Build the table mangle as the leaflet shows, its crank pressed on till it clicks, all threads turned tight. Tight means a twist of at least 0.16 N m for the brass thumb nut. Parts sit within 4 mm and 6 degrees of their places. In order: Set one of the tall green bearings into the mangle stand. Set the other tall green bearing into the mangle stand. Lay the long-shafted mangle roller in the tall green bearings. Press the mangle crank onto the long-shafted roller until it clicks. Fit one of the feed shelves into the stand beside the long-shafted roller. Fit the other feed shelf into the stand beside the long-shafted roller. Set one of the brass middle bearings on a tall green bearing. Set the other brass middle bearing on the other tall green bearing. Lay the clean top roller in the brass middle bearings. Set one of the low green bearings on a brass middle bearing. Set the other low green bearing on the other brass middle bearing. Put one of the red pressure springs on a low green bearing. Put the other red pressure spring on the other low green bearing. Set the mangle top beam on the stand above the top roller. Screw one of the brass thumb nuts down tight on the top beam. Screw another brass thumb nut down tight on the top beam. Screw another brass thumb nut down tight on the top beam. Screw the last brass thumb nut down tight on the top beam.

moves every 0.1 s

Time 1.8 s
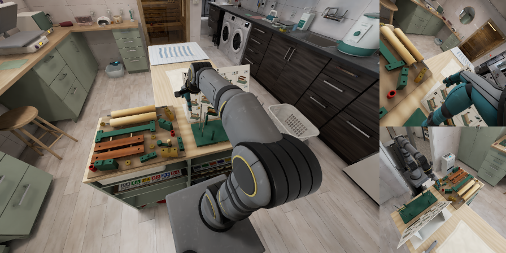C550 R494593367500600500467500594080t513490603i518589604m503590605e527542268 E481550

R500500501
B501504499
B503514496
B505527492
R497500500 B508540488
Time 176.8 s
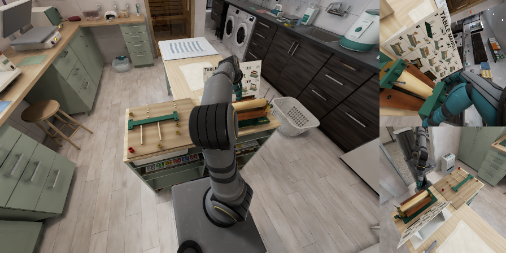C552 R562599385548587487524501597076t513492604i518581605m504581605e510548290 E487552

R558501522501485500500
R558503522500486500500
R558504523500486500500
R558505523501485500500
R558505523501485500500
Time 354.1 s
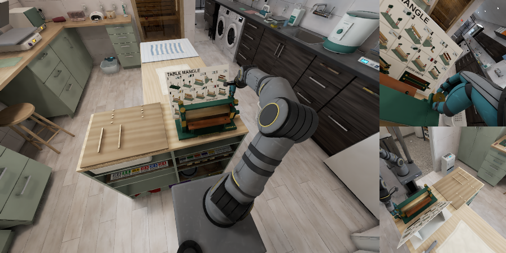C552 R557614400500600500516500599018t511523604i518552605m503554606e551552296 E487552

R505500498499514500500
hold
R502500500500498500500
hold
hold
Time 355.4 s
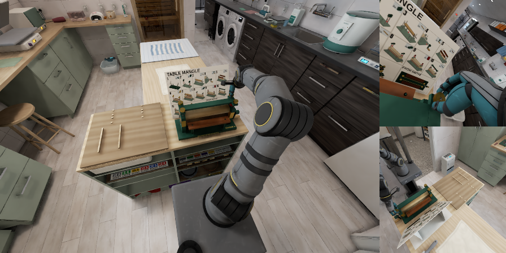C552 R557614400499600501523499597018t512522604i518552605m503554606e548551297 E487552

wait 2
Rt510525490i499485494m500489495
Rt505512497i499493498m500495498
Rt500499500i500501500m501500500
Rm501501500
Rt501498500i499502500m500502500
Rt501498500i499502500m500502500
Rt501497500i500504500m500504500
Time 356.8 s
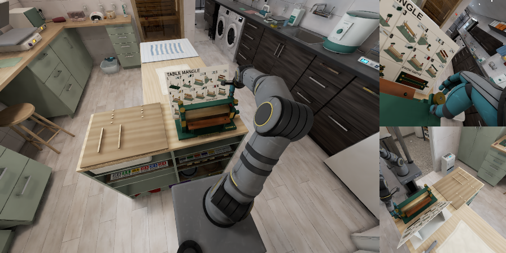C552 R557614400499600501523499597035t512515604i518564606m503563606e548551297 E487552

R503477493i500499500
R506462480m500500499
R509453465500501500500
R510453458
R508461462
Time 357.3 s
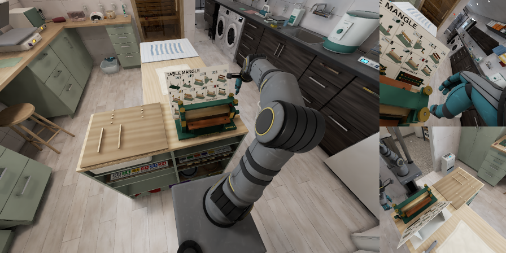C552 R559600391499600501525500597034t512515604i518563606m503563605e543545286 E487552

R505475476
R502488489
hold
hold
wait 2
R501500501
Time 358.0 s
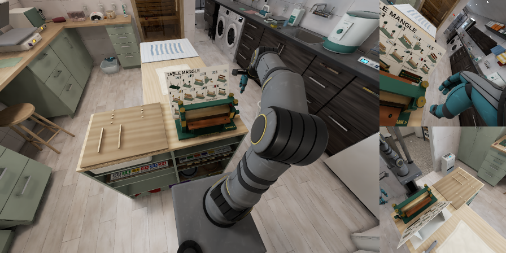C552 R561592383499600500525500597034t512515604i518563606m503563605e538543281 E487552

hold
hold
R501500500
hold
hold
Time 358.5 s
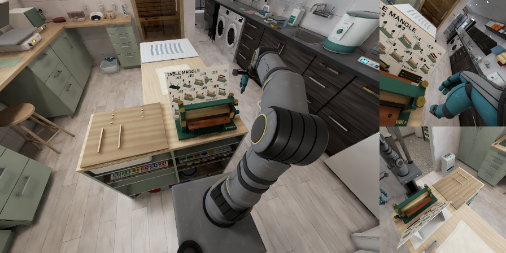C552 R561592383499600500525500597034t512515604i518563606m503563605e538543281 E487552

hold
hold
hold
hold
hold
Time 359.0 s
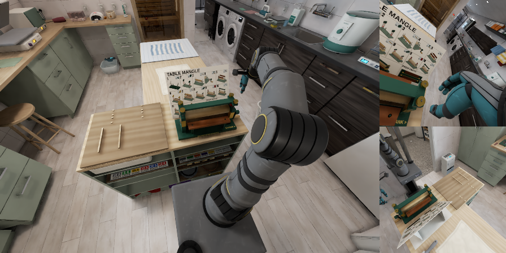C552 R561592383499600500525500597034t512515604i518563606m503563605e538543281 E487552

done
